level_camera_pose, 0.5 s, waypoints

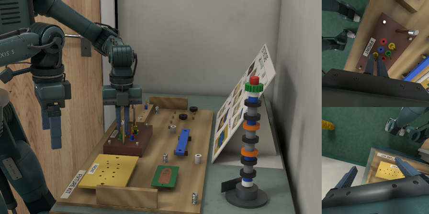R -236 380 969, -1 100 0, -37 -1 93, 110. L -108 488 1303, 0 100 0, 99 0 12, 10. Base. Camera 557, 0 31 95, 100 -1 0
R441595492499600500463499593110 L473622576500600500599500512010 B500500500

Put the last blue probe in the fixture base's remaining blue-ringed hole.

L476608589500600500599500512016
